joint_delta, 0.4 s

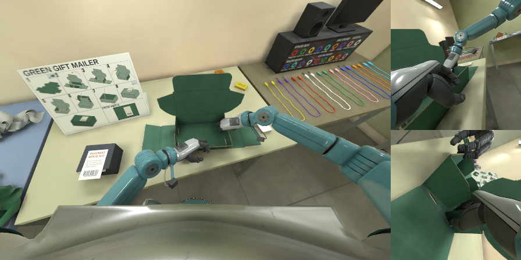R joints 46 44 -63 94 81 -39 -72, 495 -137 20, 43 10 -90, -8 99 7, 0, tips 13 40 124, 21 52 126, 5 51 124. L joints -1 18 -34 122 37 -43 -2, 333 -33 64, 3 -58 -82, -73 54 -41, 22, tips 15 -28 123, 21 -68 125, 4 -62 122. Torso joints 322. Base. Head 0 57. Camera 131 1 565, 54 0 -84, 0 -100 0

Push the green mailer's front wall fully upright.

R498492496484508495488500t506529486i498480490m500493497 L512494497488502493500513t500504501i500498500m499484506 B500500500
